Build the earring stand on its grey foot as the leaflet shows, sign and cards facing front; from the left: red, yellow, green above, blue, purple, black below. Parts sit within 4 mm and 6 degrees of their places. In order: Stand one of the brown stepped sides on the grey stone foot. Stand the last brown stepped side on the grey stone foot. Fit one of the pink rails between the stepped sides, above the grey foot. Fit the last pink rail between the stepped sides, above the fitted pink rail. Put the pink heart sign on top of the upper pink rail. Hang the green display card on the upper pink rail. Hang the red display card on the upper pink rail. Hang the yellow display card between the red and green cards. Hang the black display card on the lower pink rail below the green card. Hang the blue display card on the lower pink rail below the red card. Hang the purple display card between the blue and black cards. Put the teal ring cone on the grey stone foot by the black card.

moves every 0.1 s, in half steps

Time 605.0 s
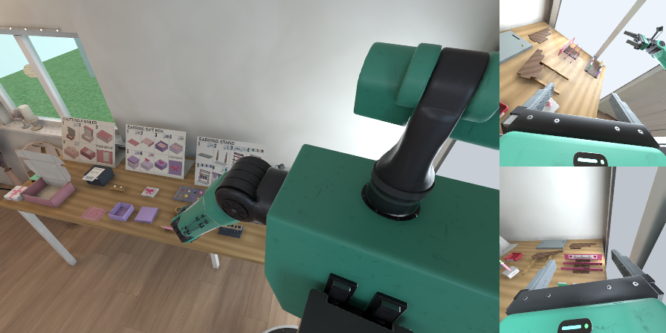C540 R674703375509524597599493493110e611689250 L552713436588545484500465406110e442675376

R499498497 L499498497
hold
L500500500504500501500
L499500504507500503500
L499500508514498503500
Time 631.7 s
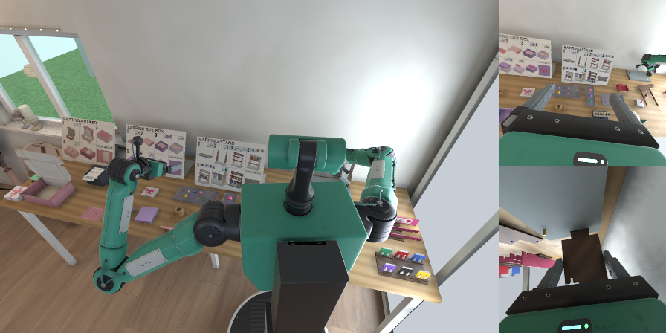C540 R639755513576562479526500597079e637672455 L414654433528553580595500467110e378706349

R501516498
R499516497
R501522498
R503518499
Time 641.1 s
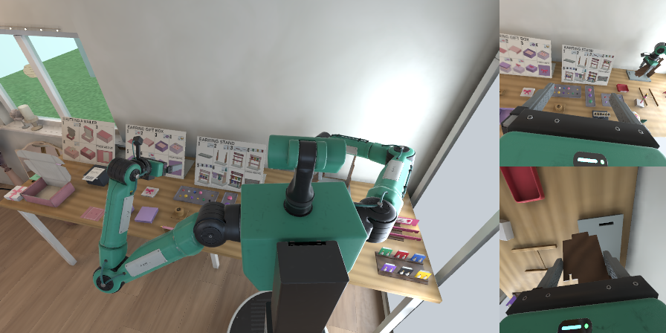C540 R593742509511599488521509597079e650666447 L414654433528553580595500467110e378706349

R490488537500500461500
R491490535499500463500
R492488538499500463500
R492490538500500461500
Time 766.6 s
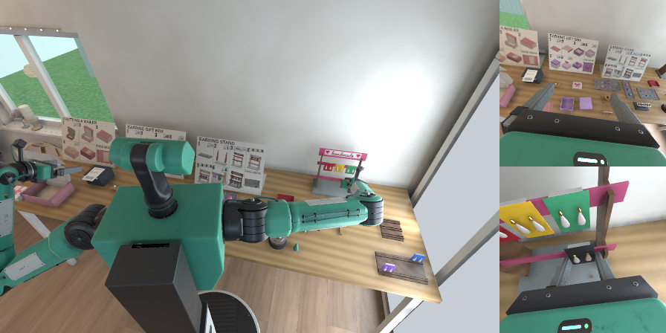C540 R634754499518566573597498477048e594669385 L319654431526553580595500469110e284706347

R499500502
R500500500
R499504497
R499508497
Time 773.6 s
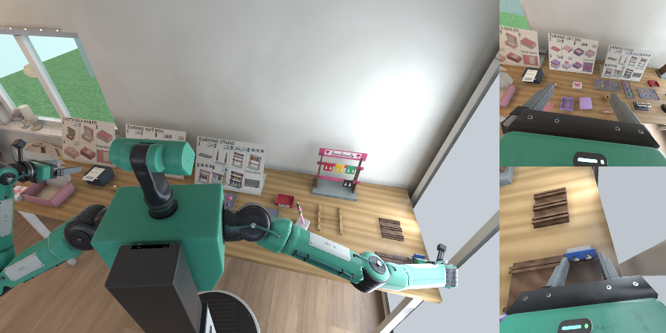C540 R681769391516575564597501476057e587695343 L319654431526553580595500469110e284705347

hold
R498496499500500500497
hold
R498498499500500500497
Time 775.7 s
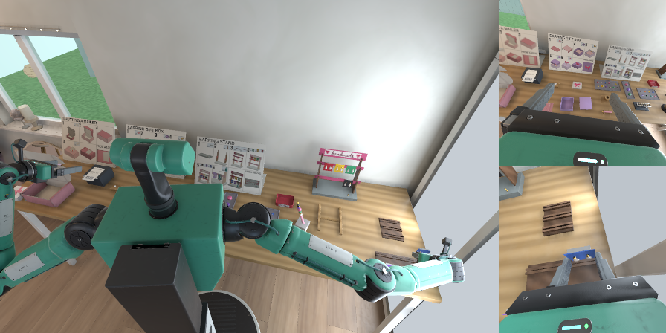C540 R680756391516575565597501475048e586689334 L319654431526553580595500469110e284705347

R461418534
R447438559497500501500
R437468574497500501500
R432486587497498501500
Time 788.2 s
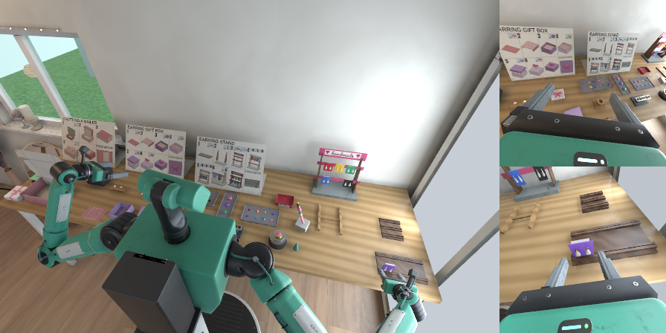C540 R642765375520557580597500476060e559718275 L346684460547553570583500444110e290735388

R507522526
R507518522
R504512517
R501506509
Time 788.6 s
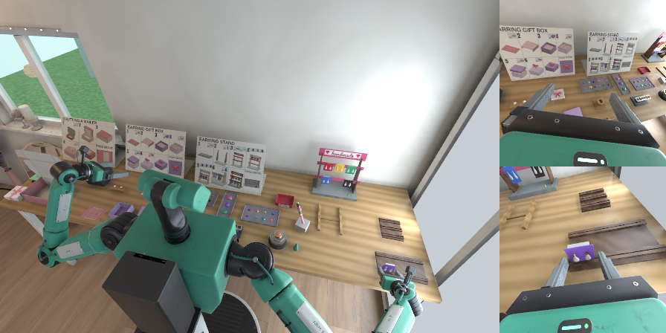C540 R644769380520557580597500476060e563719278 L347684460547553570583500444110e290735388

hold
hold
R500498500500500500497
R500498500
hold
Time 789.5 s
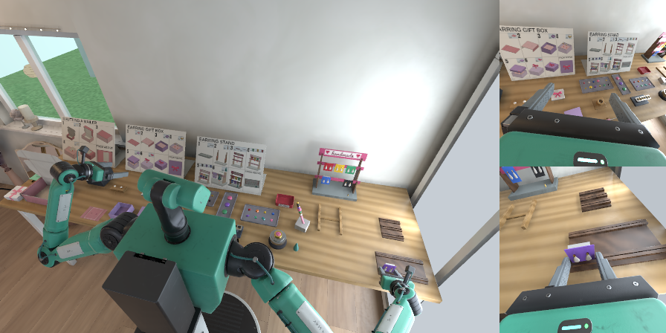C540 R643769380520557580597501476051e563719278 L347684460547553570583500444110e290735388

R501498498500500500497
hold
R500500500500500500497
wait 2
R498498499
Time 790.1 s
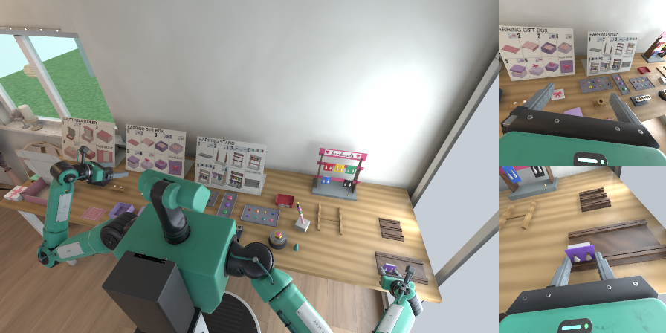C540 R644769380520557580597501476048e563719279 L346684460547553570583500444110e290735388

R498488499
R498478499
R498476499
R500478500501500498500
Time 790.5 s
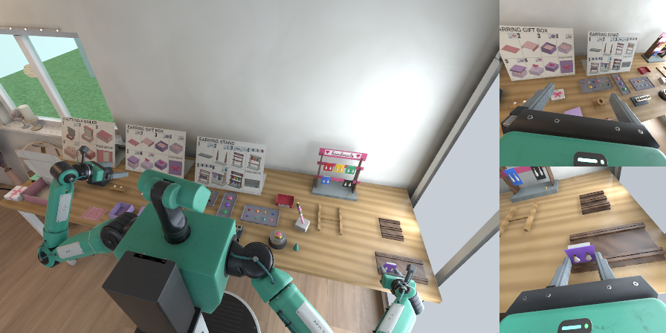C540 R643766380520557580597501476048e563717278 L346684460547553570583500444110e290735388

R500486500
hold
hold
hold
hold
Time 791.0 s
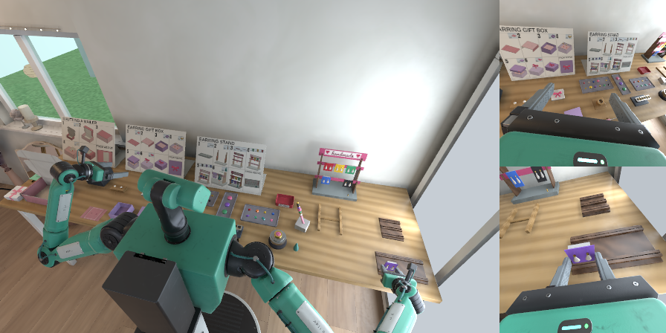C540 R644764380520557580597500476048e563716278 L347684460547553570583500444110e290735388

R496472499e496492494
R495442502e499476491
R488422519498500499500e508458495
R483420543497500501500e522446504
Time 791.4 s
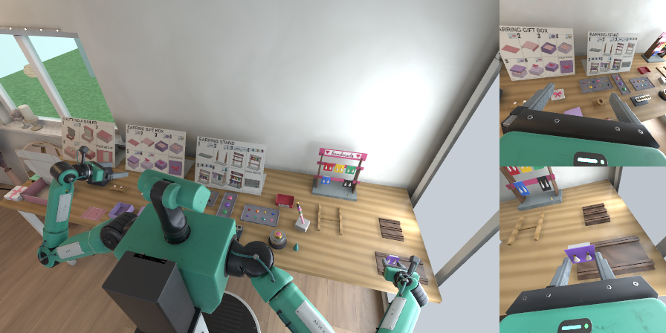C540 R642751383520557579597500475048e563711276 L346684460547553570583500444110e290735388

R479440571496500500500e537448521
R475470593496500500500
R473486603496498500500
R473496603496498500500
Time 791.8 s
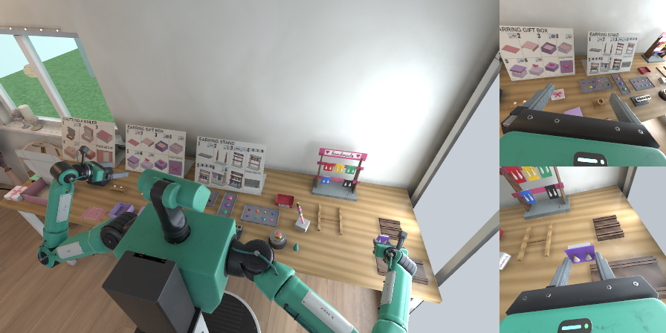C540 R637745403519561577597499476048e573700283 L347684460547553570583500444110e290735388

R473498603496500500500e555464562
R471500602e553470568
R471498602496500500500e552474576
R471498602496500500500e548486581
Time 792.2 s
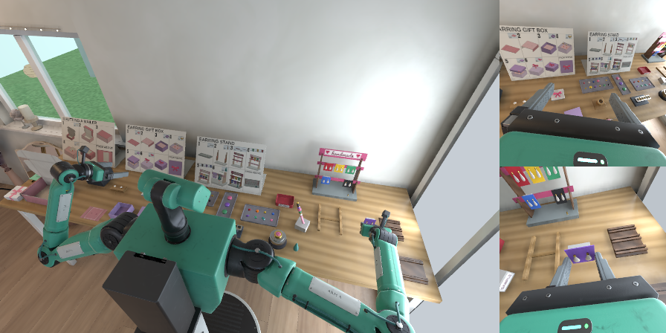C540 R631746426519563575597499476048e585693298 L347684460547553570583500444110e290735388

R473496603496500500500
R473498601496500500500
R473498601496500500500
R473498601496500500500
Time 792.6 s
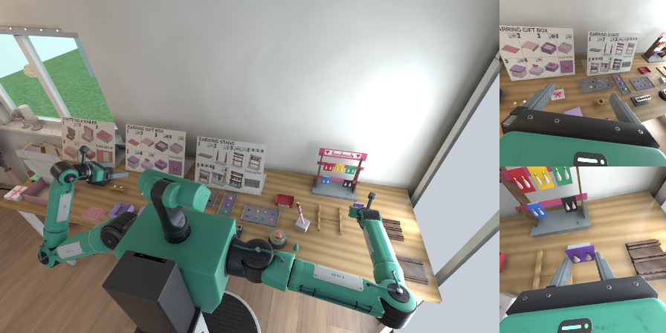C540 R626746446518566573597499476048e594691318 L347684460547553570583500444110e290735388

R472496601496500500500
R472498599496500500500
R472498599496500500500
R474498599496500500500
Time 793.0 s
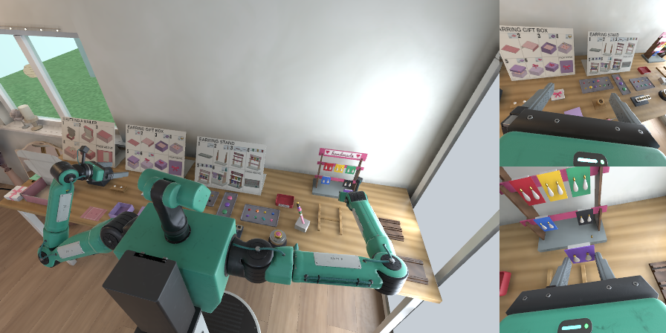C540 R620746472518569570597499477048e599691340 L347684460547553570583500444110e290735388

R477500598496500500500e505496603
R479506593e501496603
R488514581498502499500e495498590
R495524569
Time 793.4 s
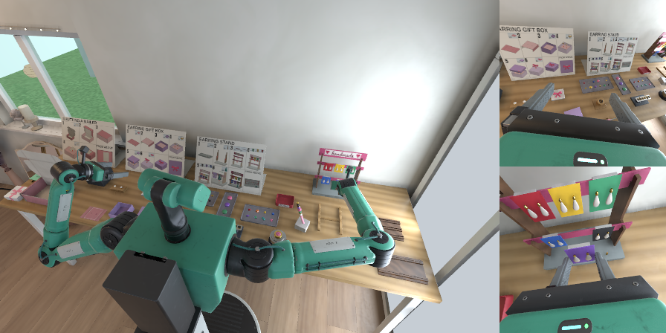C540 R617749491518571568597498476048e599690361 L346684460547553570583500444110e290736388

R501524554500500500500
R505524536
R504512517
hold
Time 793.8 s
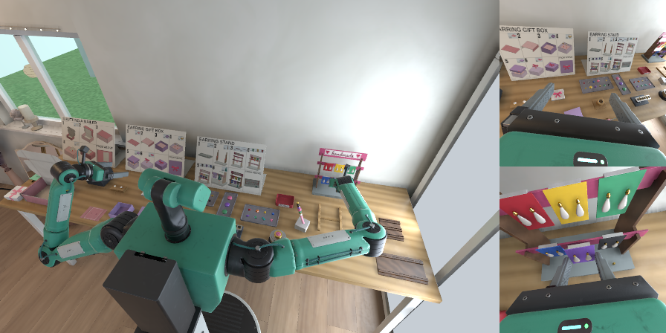C540 R618754498518571568597498476048e598692371 L347684460547553570583500444110e290736388

hold
hold
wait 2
R501498498
hold
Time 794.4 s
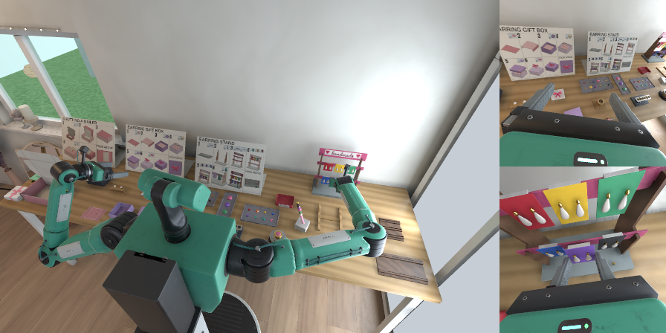C540 R618754498518571568597498476048e598692371 L346684460547553570583500444110e290736388

R501498498
hold
hold
hold
R499500508
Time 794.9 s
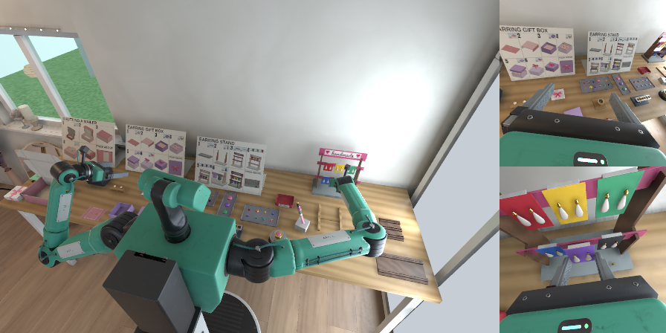C540 R618754498518571568597498476048e598692371 L346684460547553570583500444110e290736388

R501502520
R500502522
R502500516
R503498510500500500500
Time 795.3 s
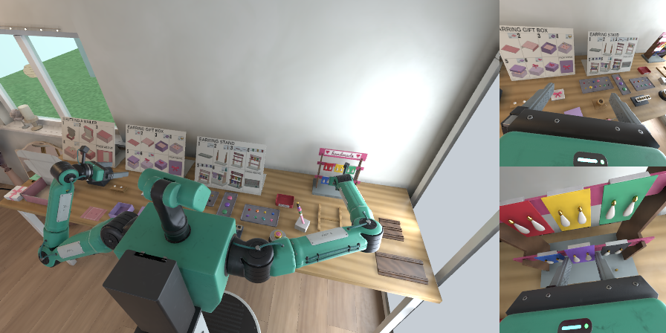C540 R618755503518571568597498476048e597693376 L346684460547553570583500444110e290736388

R502498505
R500500500
R501504498
R499508497
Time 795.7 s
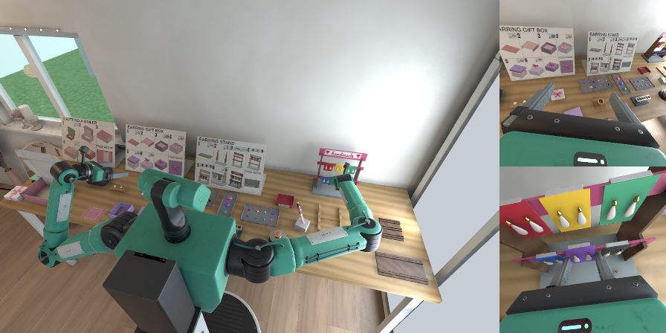C540 R619755503518571568597498476048e596693377 L346684460547553570583500444110e290736388

R499510497
R500510496
R498510495
R498506495
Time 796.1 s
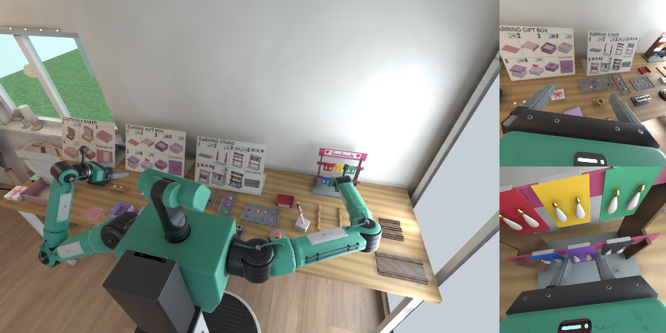C540 R618758503518571568597499476048e596694377 L346684460547553570583500444110e290736388

R499502497
hold
hold
hold
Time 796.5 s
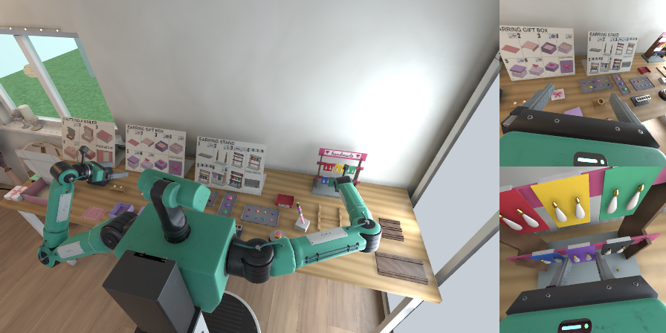C540 R618758503518571568597499476048e596694377 L346684460547553570583500444110e290736388

R501500496
R501498496497500501506
hold
hold
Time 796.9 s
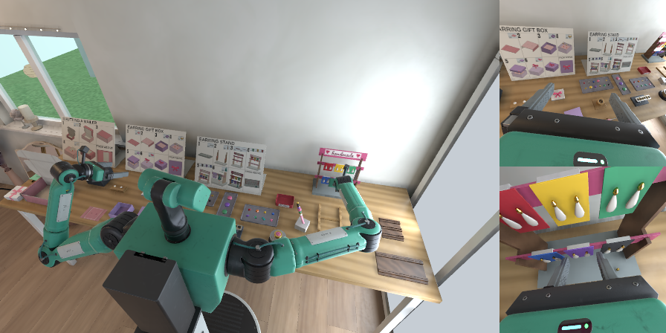C540 R619758503517572568597499476054e596694377 L347684460547553570583500444110e290736388

hold
hold
hold
hold
hold
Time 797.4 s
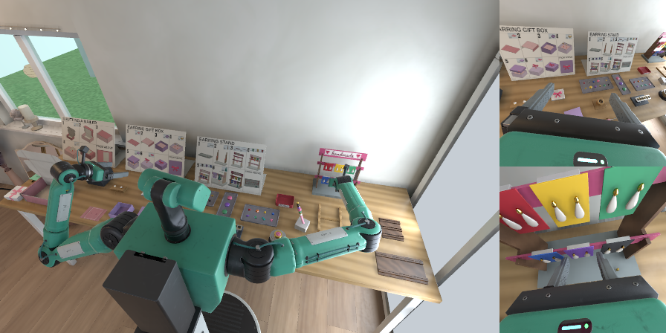C540 R619758503517572568597499476054e596694377 L346684460547553570583500444110e290736388

R493484478
R488468454
R481454433503498499500
R471450420502492501497
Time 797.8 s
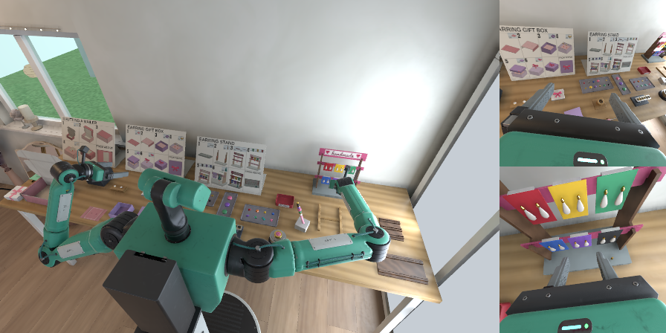C540 R616752494517571568597498477054e599692367 L347684460547553570583500444110e290736388

R459460413502484501500
R447474411504478501500
R439486410506472502500
R434494410506468502500
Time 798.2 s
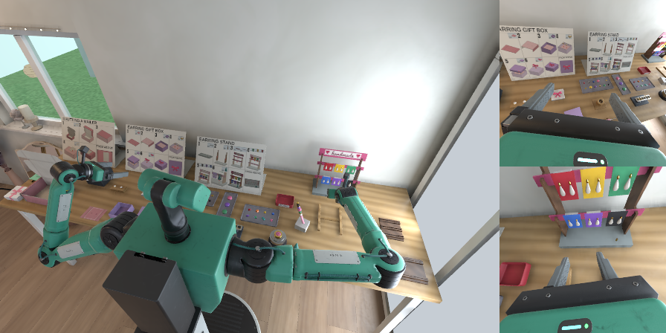C540 R604746473504569572600500495051e600691345 L346684460547553570583500444110e290736388

R432498409505468504500
R432498411505466504497
R432498411506466502500
R432500409506466502500e477504416 Le500502500
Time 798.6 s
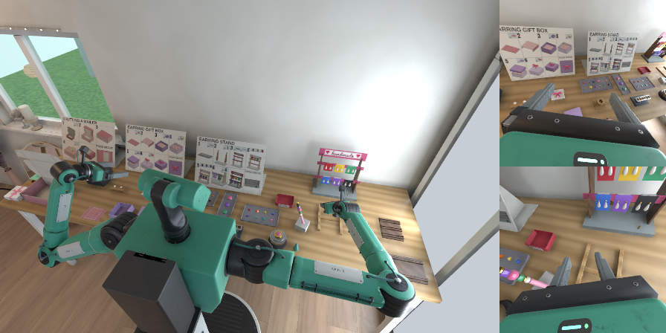C540 R591745456488566574599501516048e596690325 L347684460547553570583500444110e290736388

R432500409506466502500e474510419
R430498409505464504500e469510419
R431500407505464504500e467508420
R433498407506466502503e463512425
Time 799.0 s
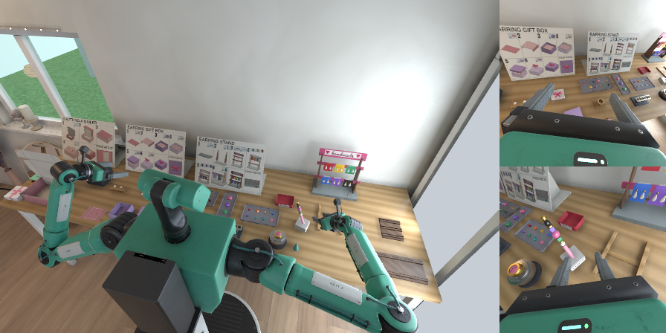C540 R575746434466562570590501543050e590692307 L347684460547553570583500444110e290736388

R433498407506466502500e459518428
R433498407506466502497e456520431
R434504410506468502500e454518435
R435514414503470503500e458516447
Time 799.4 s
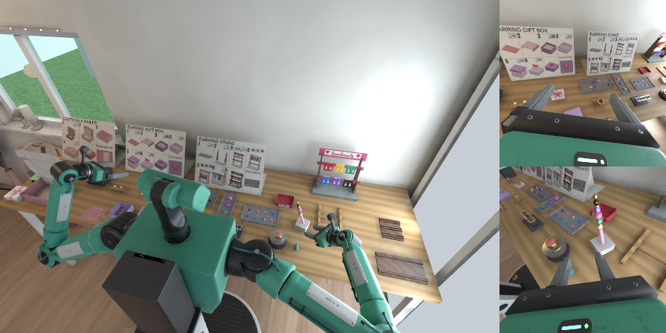C540 R560746414450559563578500562048e580696291 L346684460547553570583500444110e290735388

R442534434503474503500e471512463
R452552458503480503500e488510487
R469554481502488501500e502508505
R482544497500494500503
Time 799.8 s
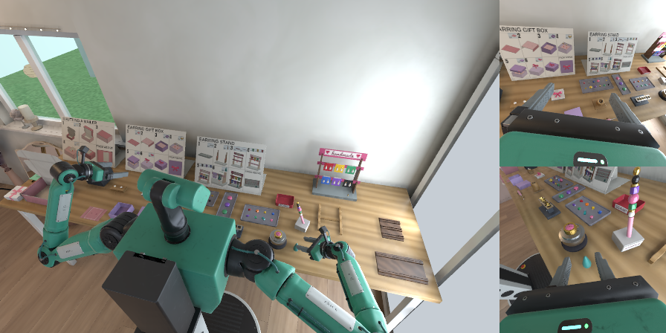C540 R551756407442557557570500572048e576698287 L346684460547553570583500444110e290735388

R491526501
R498508499500500500497
hold
hold
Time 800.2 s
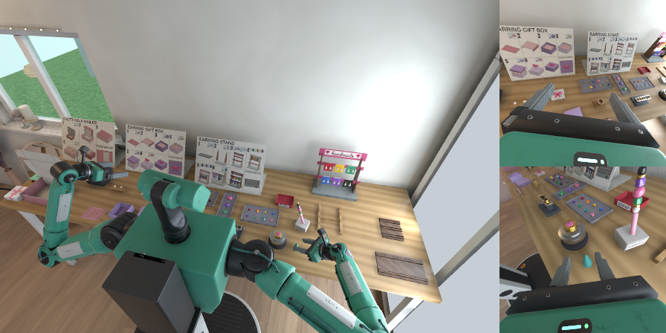C540 R551758407441557557570500572048e577698288 L346684460547553570583500444110e290735388

hold
hold
R500518504
R499540508500500500503
R498546512
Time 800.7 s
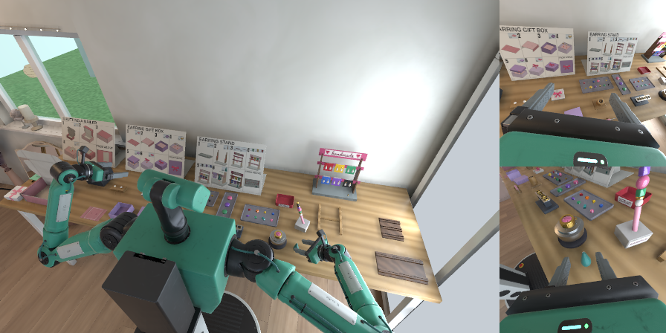C540 R550764408441557557569500572051e579698290 L346684460547553570583500444110e290736388

R496542511500502500496
R491530512
R487520512
R486514514e520490531
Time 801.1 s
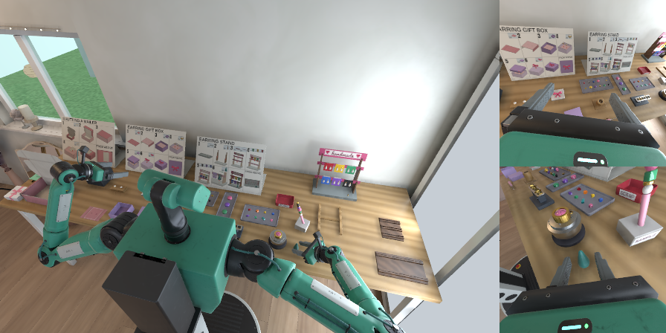C540 R549770411441557557570500571047e583699296 L346684460547553570583500444110e290736388

R487512512e519486529
R492506505
hold
hold
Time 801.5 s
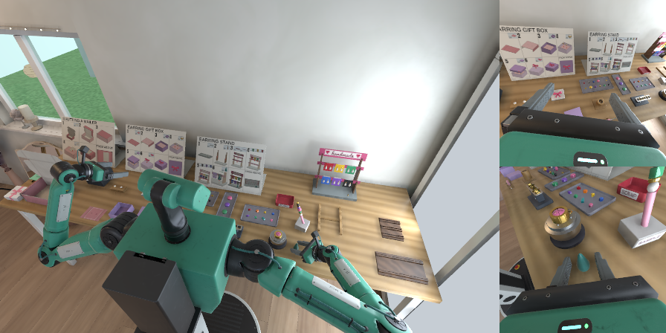C540 R547772413442557557570500571047e586697300 L346684460547553570583500444110e290736388

R499500497500500500496
R500500500
R500498500500500500496
hold
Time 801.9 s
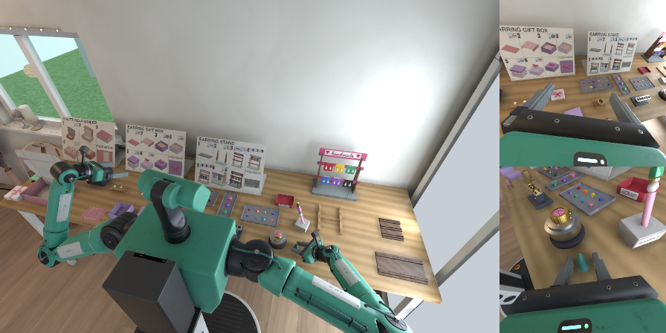C540 R547772413442557557570500571039e586697300 L346684460547553570583500444110e290736388

R499498497500500500496
hold
R500500500500500500496
hold
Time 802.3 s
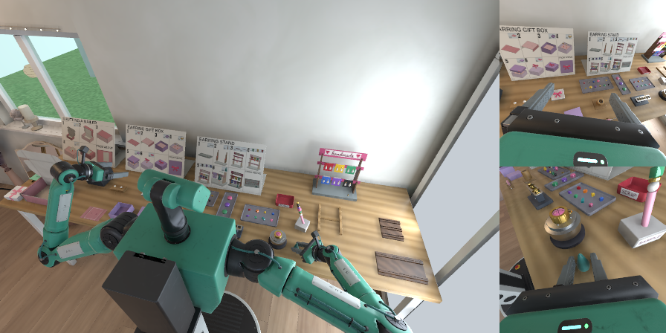C540 R547772413442558557570500571031e586697300 L346684460547553570583500444110e290736388

R501498498500500500496
R499498497
R499498497500500500496
hold
hold
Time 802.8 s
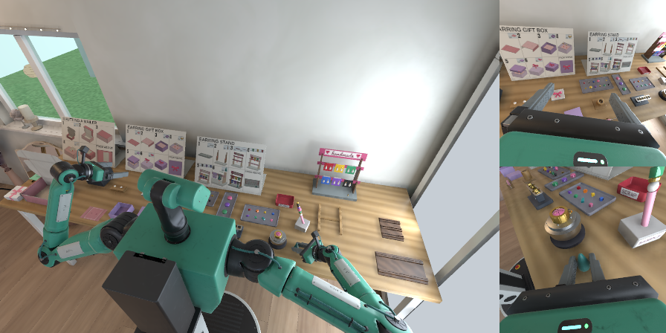C540 R547772413442558557570500571026e586697300 L346684460547553570583500444110e290736388

hold
R500490500500500500496
R500476500
R499468497
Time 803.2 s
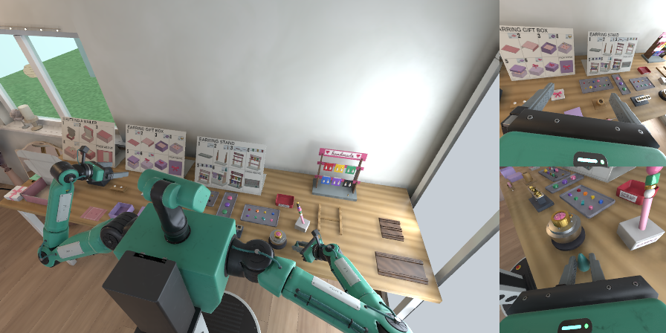C540 R547769413442558557570500571025e585696299 L347684460547553570583500444110e290736388

R499466497502498501500
R501474498
R501488498500500500500
hold
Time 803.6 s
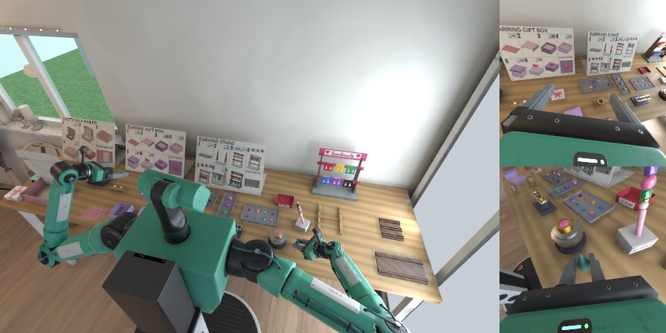C540 R547765413441557557570500572025e584695297 L346684460547553570583500444110e290736388

R498498499
hold
R502486501
R507462505
R523446518500504500500
